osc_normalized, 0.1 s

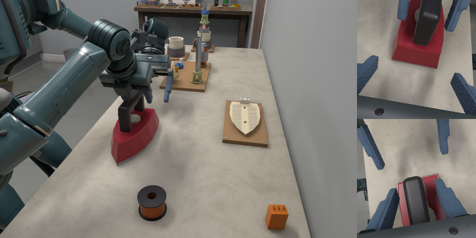R 443 11 96, 0 56 -83, 100 -1 0, 55. L 441 84 63, 0 -70 -71, -100 0 -1, 110. Base. Camera 663 -575 401, -16 84 -51, 98 19 0

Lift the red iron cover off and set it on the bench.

[0.002, 0.008, -0.012, 0.000, 0.000, 0.000, 0.01, 0.000, 0.000, 0.000, 0.000, 0.000, 0.000, -1.00, 0.000, 0.000, 0.000]
